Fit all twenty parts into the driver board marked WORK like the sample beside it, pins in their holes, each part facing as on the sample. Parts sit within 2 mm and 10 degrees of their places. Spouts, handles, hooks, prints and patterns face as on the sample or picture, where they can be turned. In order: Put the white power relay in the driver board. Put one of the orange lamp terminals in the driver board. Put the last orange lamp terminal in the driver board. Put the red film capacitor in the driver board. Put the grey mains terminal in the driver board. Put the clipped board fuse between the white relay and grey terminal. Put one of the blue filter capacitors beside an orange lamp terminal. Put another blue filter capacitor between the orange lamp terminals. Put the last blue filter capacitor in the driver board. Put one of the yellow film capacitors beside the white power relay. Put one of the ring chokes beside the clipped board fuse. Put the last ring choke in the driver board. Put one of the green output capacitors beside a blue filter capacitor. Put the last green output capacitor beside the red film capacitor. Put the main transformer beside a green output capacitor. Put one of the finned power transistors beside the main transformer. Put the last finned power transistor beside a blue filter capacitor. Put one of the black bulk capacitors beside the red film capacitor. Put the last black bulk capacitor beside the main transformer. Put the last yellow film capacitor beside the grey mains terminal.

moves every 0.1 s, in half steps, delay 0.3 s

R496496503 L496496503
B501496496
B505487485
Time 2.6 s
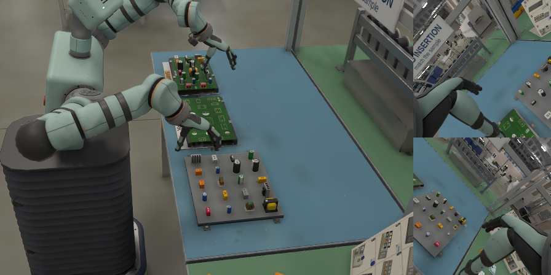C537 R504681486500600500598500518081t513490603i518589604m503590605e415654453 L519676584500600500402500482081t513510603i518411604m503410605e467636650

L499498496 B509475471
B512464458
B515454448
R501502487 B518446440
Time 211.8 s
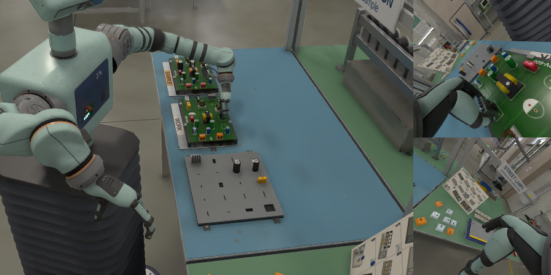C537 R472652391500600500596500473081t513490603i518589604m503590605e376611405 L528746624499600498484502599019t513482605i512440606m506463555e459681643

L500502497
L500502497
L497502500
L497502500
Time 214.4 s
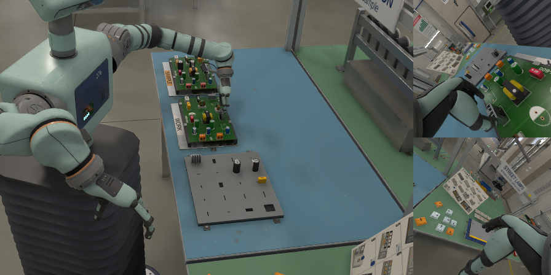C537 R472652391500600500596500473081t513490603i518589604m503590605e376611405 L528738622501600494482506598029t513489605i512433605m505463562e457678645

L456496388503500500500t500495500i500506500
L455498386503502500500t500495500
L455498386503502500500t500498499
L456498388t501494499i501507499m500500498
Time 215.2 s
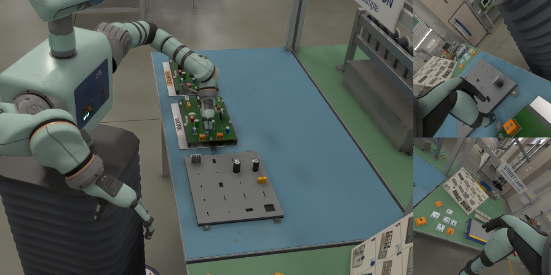C537 R472652391500600500596500473081t513490603i518589604m503590605e376611405 L512737581500600499483501599017t513481604i513441605m505463562e454675646

L484520462
L492520483
L496512495
hold
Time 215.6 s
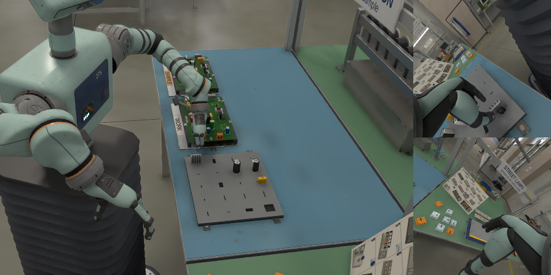C537 R472653391500600500596500473081t513490603i518589604m503590605e376611405 L504741561500600500483500599015t513480604i513442605m505463562e459683642

hold
hold
L498510501500498500500
L498522501
L498528501500498500500
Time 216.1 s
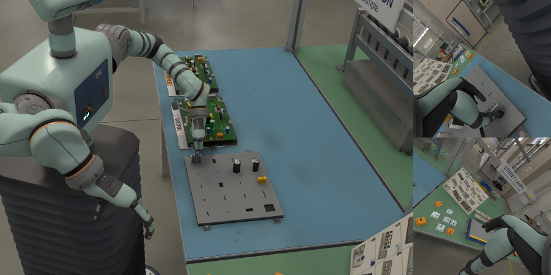C537 R472652391500600500596500473081t513490603i518589604m503590605e376611405 L504744560500600500483500599016t513480604i513442605m505463562e459686640

L500528503
L498522501
L498514501t500498500i500502500
Lt500496500i500504500
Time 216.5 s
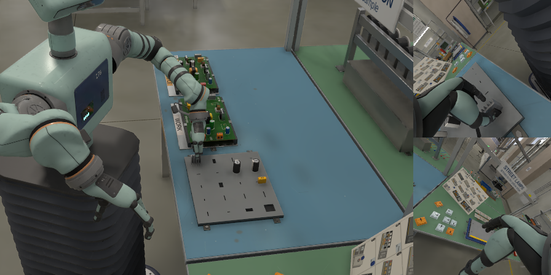C537 R472653391500600500596500473081t513490603i518589604m503590605e376611405 L504748560500600500482500598016t513481604i513441605m505463562e458689639

L500500500
Lt500497500i500504500
Lt500497500i500504500
Lt500497500i500504500
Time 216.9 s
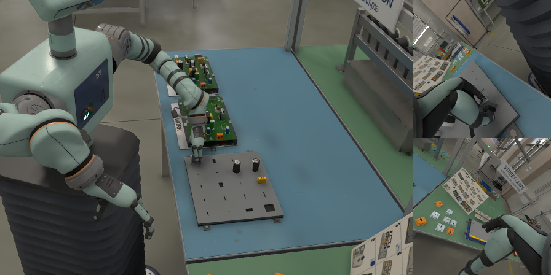C537 R472652391500600500596500473081t513490603i518589604m503590605e376611405 L503752560500600500482500598015t513480604i513442605m505463562e457691638

Li500505500
Lt500499500i500503500
Lt500498500i500504499m500500499
Lt500495499i501505498m500500497
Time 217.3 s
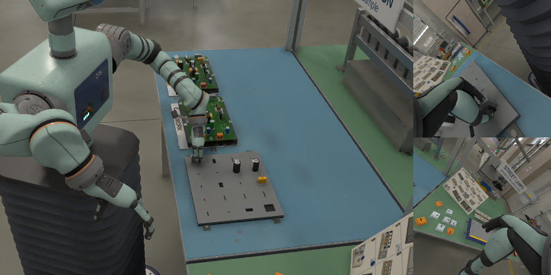C537 R472652391500600500596500473081t513490603i518589604m503590605e376611405 L504752560500600500482500598008t513476604i513447605m505463562e457691638

L498494501
L498482501t500492498i501506498m500500497
L498464501m500500497e503484508
L502440506e508468514
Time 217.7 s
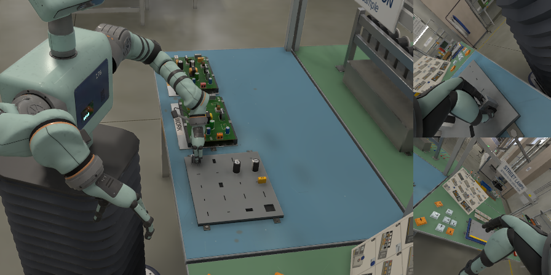C537 R472653391500600500596500473081t513490603i518589604m503590605e376611405 L504752560500600500482500598007t513476604i513449605m505463561e457691638

L506426515500506500500t501494499m500500497e516448521
L518434541501532502500e527434520
L533450568501558502500e534440512
L542468579500574500500e539464498
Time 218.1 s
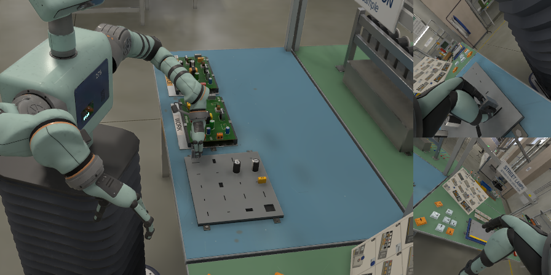C537 R472652391500600500596500473081t513490603i518589604m503590605e376611405 L504747560500600500482500598006t513475604i513449605m505463558e458687640

L543484580498580501500
L544492582498582501500
L541498582500584500500
L541500582500584500500
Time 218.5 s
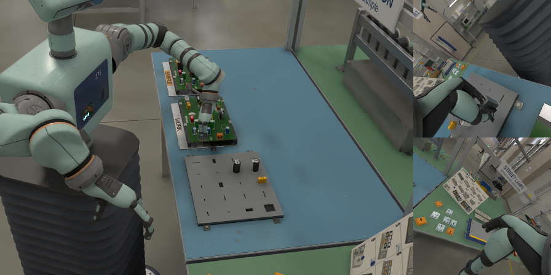C537 R472653391500600500596500473081t513490603i518589604m503590605e376611405 L510734573500600501519499598006t513475605i513449605m505463556e465676643

L540500580502582499500
L538504581502584499500
L537512580503580500500
L532530566503554500500
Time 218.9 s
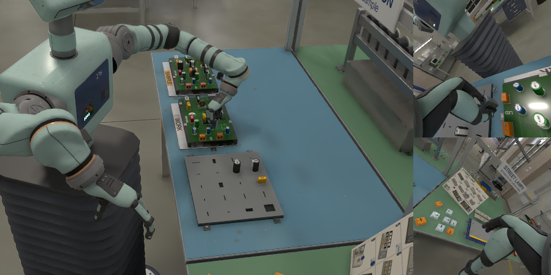C537 R472652391500600500596500473081t513490603i518589604m503590605e376611405 L520733591500600499573501569006t513475605i513449605m505463556e476675637

L523544548503528500500
L511542524
L502532509503504498500
L497516502
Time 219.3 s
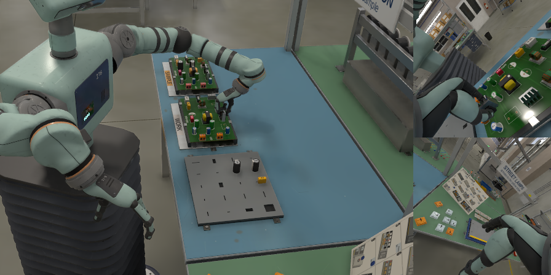C537 R472652391500600500596500473081t513490603i518589604m503590605e376611405 L527735606500600499597501525006t513475605i513449605m505463556e485676630

hold
hold
hold
L500504500500498497500
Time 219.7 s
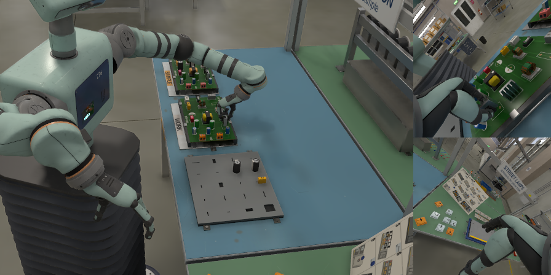C537 R472652391500600500596500473081t513490603i518589604m503590605e376611405 L530744610500600500598500518006t513475605i513449605m505463556e486680627

L500510500501496494500
L497508500t500493498m500500499
L496502501
L497502500500498500500
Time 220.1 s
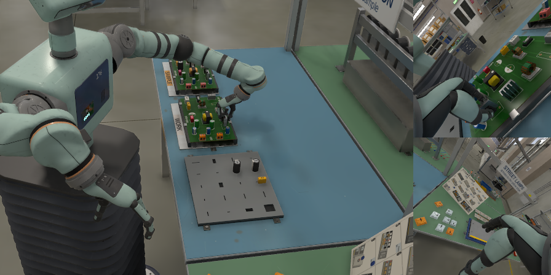C537 R472652391500600500596500473081t513490603i518589604m503590605e376611405 L530745610501600500598499518006t513475605i513449605m505463556e486681627

L497502500
L497502500
L497504500
L498504501
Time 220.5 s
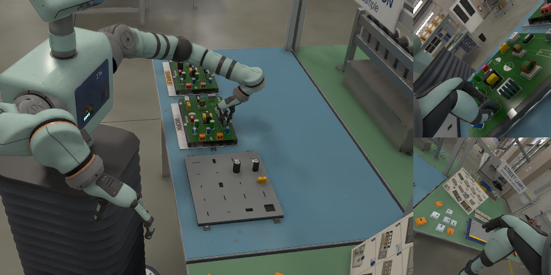C537 R472652391500600500596500473081t513490603i518589604m503590605e376611405 L530746610502600501598498520006t513475604i513449605m505463555e485682627

L498504501
hold
hold
hold
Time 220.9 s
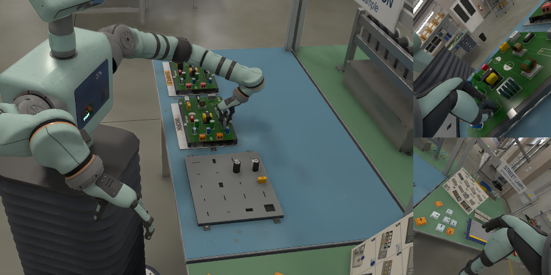C537 R472652391500600500596500473081t513490603i518589604m503590605e376611405 L530747610502600501598498520006t513474604i513449605m505463555e485683627

L498496501
L500494500
L500494500
L500496500
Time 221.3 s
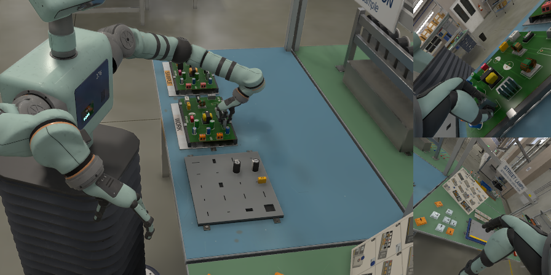C537 R472652391500600500596500473081t513490603i518589604m503590605e376611405 L530747610502600501598498520006t513474604i513449605m505463555e485683627

L498498501
L497500500
L497502500
L497502500
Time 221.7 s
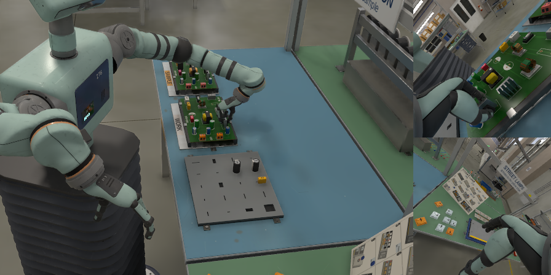C537 R472652391500600500596500473081t513490603i518589604m503590605e376611405 L530747610502600501598498520006t513475604i513449605m505463555e485683627

L497502500
L498504501
L498506501
L498506501
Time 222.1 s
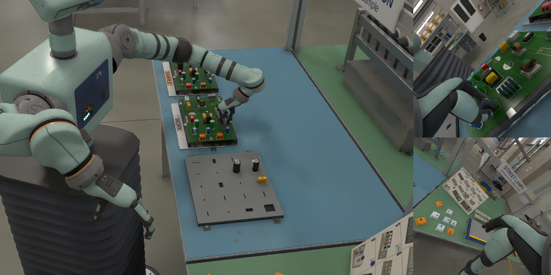C537 R472652391500600500596500473081t513490603i518589604m503590605e376611405 L530747610502600501598498520006t513474604i513449605m505463555e485683627

hold
hold
L498498501
L500494500t502493498i501505499
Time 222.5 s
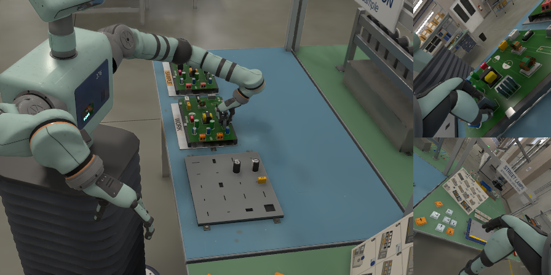C537 R472652391500600500596500473081t513490603i518589604m503590605e376611405 L530749610502600501598498520006t513474604i513449605m505463555e485684626

L500494500500498503500
L498496501501498504500
hold
L497500500
hold
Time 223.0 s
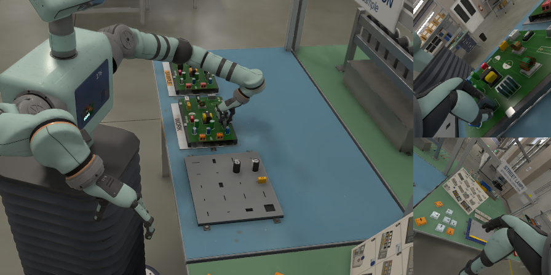C537 R472652391500600500596500473081t513490603i518589604m503590605e376611405 L530748610502600501598498520006t513474604i513449605m505463555e486683626

L497500500
hold
L500500500
Lt499495499i500507498
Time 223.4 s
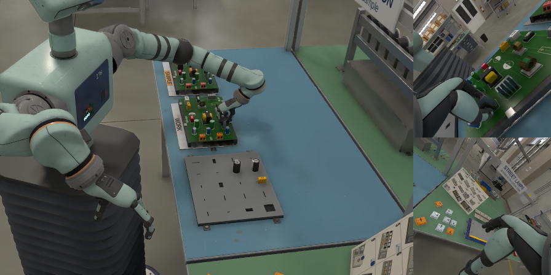C537 R472652391500600500596500473081t513490603i518589604m503590605e376611405 L530748610500600501598499521006t514474604i513448606m505463555e486683626

L497500502
hold
hold
L497500500
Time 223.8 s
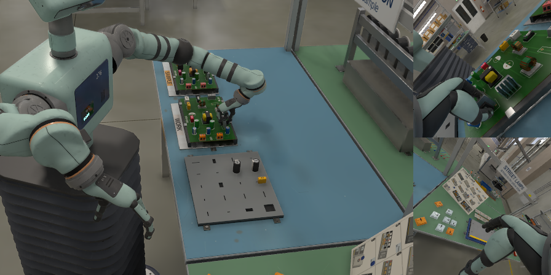C537 R472652391500600500596500473081t513490603i518589604m503590605e376611405 L530749610500600501598499521005t514473604i513448606m505463555e486684625

hold
L499500498
hold
hold
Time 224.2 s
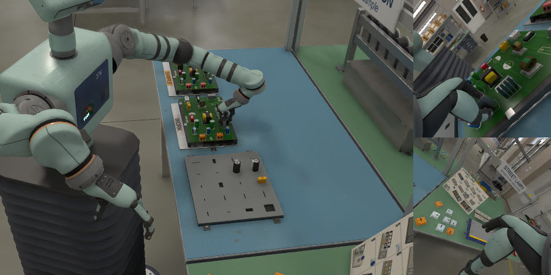C537 R472652391500600500596500473081t513490603i518589604m503590605e376611405 L530749610500600501598499521006t513474604i513449606m505463555e486684626

L498500501
L498502501
hold
L498502501
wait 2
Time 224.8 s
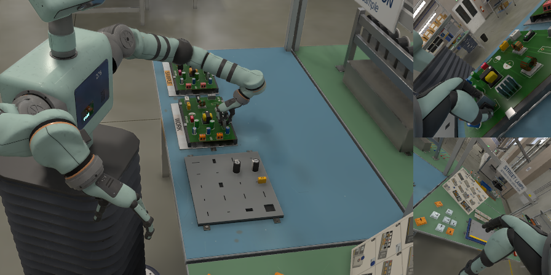C537 R472652391500600500596500473081t513490603i518589604m503590605e376611405 L530749610500600501598499521006t513474604i513449606m505463555e486684626

L498498501
L498496501500500503500
L501496502500504510500
L503498500498506517500
L503498500500504513500
L500498500501502504500
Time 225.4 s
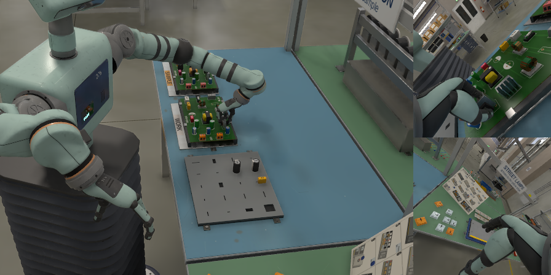C537 R472653391500600500596500473081t513490603i518589604m503590605e376611405 L530749610500600501598500521006t513474604i513449606m505463555e487683625

hold
hold
L497498502
L496498501
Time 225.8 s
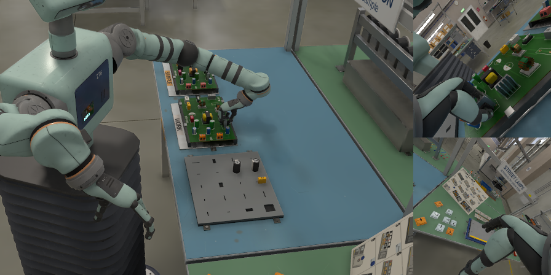C537 R472653391500600500596500473081t513490603i518589604m503590605e376611405 L530749610491600501598509518006t513474604i513449606m505463555e491683621

hold
L498500501
L498502501
L497502500
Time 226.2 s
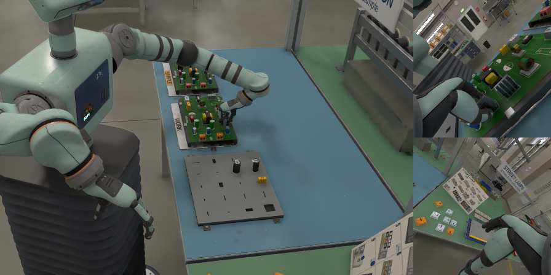C537 R472652391500600500596500473081t513490603i518589604m503590605e376611405 L530748610491600501598509518006t513474604i513449606m505463555e491683622

hold
hold
L500500500500498500500
L500500500500494500500
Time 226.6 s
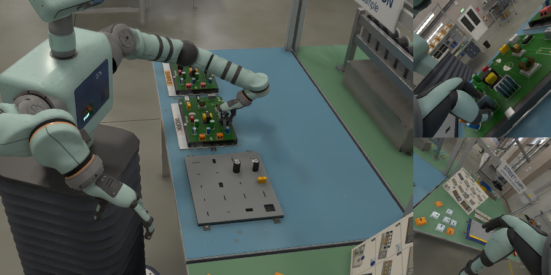C537 R472652391500600500596500473081t513490603i518589604m503590605e376611405 L530749610491600501598508518006t513474604i513449606m505463555e491683621

L498500501500492500500
L498500501500492500500
L498500501500494500500
hold
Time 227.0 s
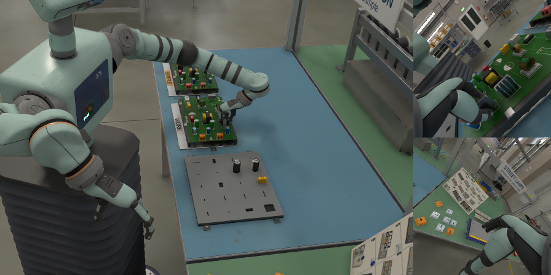C537 R472652391500600500596500473081t513490603i518589604m503590605e376611405 L530749610491600500598508520006t513474604i513449606m505463555e491683621

hold
L498500501500502500500
L500500503500506500500
L500500503500508500500
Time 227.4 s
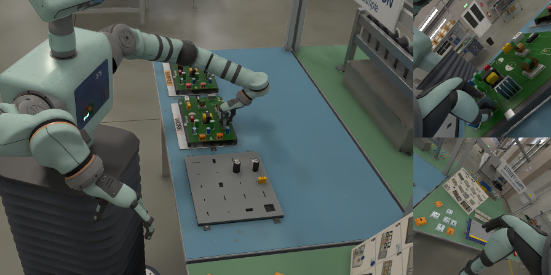C537 R472652391500600500596500473081t513490603i518589604m503590605e376611405 L530749610491600500597509523006t513474604i513449605m505463555e490683622

L497500502500508500500
L497502502500506500500
L498502501500504500500
hold
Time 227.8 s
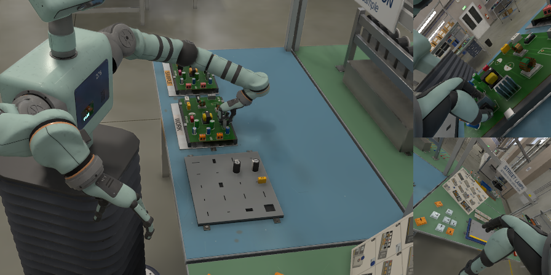C537 R472652391500600500596500473081t513490603i518589604m503590605e376611405 L530749610491600500598509520006t512474604i513449606m505463555e491683622

hold
L498498501
L499494498503500500500
L500494497512502503500
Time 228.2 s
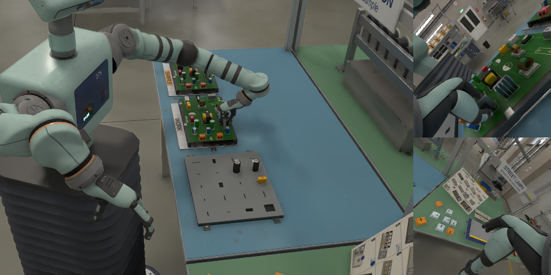C537 R472652391500600500596500473081t513490603i518589604m503590605e376611405 L530749610491600500598509517006t513474604i513449606m505463554e491683621

L500494497522502503500
L500494497517502502500
hold
L498498501
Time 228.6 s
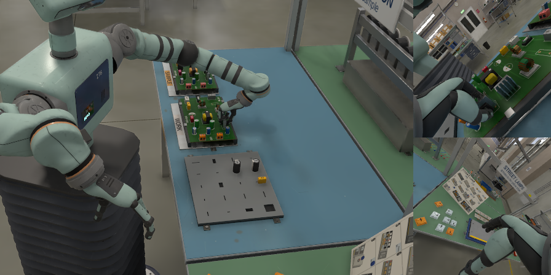C537 R472652391500600500596500473081t513490603i518589604m503590605e376611405 L530749610490599504598509517006t513474604i513449606m505463555e491683621

hold
hold
hold
L497498500
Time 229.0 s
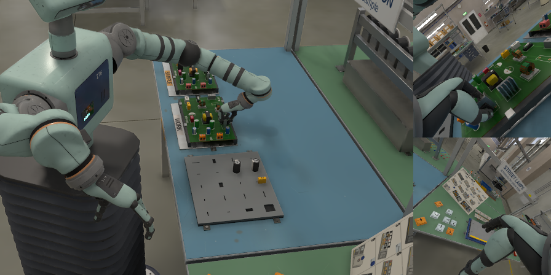C537 R472652391500600500596500473081t513490603i518589604m503590605e376611405 L530748610489599512598509516006t513474604i513449606m505463555e493682620

L497500500
L498502501
L498502501
L498504501
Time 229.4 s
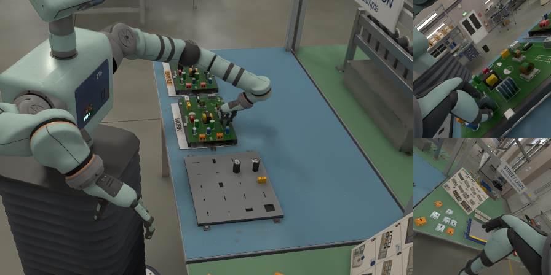C537 R472652391500600500596500473081t513490603i518589604m503590605e376611405 L530748610489599511598509516006t513474604i513449606m505463555e493682620

hold
hold
L500500500
L500498500
